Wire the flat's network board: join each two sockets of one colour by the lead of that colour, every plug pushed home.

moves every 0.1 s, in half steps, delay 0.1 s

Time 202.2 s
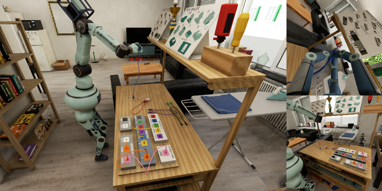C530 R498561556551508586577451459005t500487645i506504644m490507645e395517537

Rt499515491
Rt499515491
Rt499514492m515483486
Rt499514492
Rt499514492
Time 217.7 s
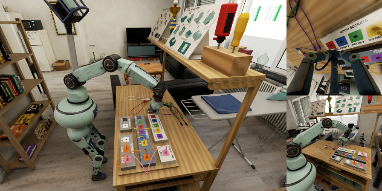C530 R530662458495595532422516439006t500487645i507505644m489507645e457567463

R500516500t499511494
R500508500
hold
hold
hold
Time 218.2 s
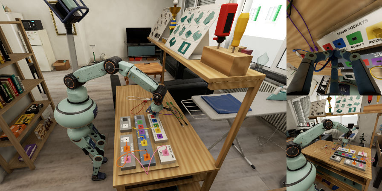C530 R529665458495595532422516439007t500487645i508505644m490507645e457569463

R500502500500502500500
R500506500500504498500
R498510500499506496500
R496512499499506496500
R498512499499506496500
R500510500500506498500
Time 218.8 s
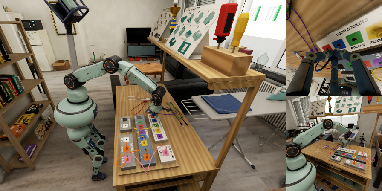C530 R529668458498595532420518442007t500487645i508505644m490507645e457567463

R500510500500504498500
R498512500500504498500
R498510500
R500510500
R500512500
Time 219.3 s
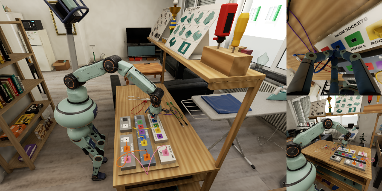C530 R529670458501595531419519445007t500487645i508505644m490507645e457567463

R502510500
R500508500t500506497i497498498m506492496
R500508500
R500508500i501500500
R500506500t499508496i500500499m508490494
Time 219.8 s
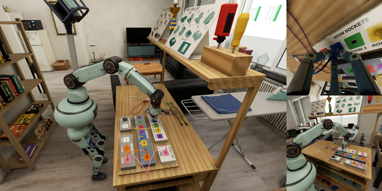C530 R529673458501595531419519445007t500487645i506504643m489507645e457569463

R500508500t499510495i498498498m510489492
R500508500t499511494i492495495m512488491
R500508500t499513494m513487491
R500500500t499515492i490494494m515485488
Rt499515492
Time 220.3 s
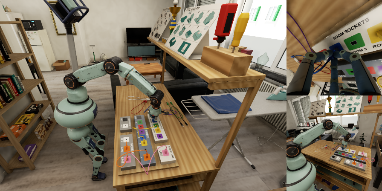C530 R529674458501595531419519445006t500487645i506504642m489506645e457569463

Rt499515492i491495494
Rt499515492
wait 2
R500502502t499519489i487493491m521483483
R500506500t499522486i483491487m524481479
R500508498t499522486
R501508496498500500500t499522486m525480479
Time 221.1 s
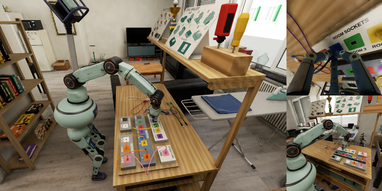C530 R529674458501595531419519445004t500488645i505503642m489507644e458569463

R503510493t499522486i484491488
R503510493498500500500
R503508493498500500500
R501508496t499522486i486492490m525480478
R501508496498500499500
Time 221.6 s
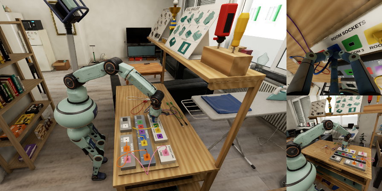C530 R529675456500595530419518444003t500488645i503502641m489507644e458570462

Rt499522486i487493491
hold
hold
R501508498t499525483i485492489m528478473
R501512498t499525482i485491488m529478472
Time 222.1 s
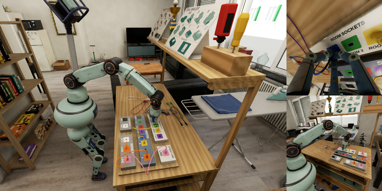C530 R529675456501596529419518444003t500488644i503502641m489507644e458570462

R502512500t499525482
R502512500t499525483i485492489m528478474
R500514500t499525483
Rt499525483
R502514500t499525483i486492490
